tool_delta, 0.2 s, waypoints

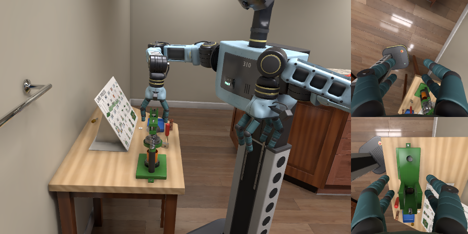R -61 445 1051, -3 100 0, -100 -3 -4, 75, tips 19 -49 135, 19 42 135, -19 42 135, -19 -42 135. L 245 340 666, 1 100 0, -93 1 -37, 54, tips 18 35 131, 19 -35 131, -19 -36 131, -19 35 131. Base. Camera 1455, 2 39 92, 100 -6 0

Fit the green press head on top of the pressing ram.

R500500500500500500536t500483496i500524496m500523496r500477496 L500500500i500500500m500501500r500500500 B500500500
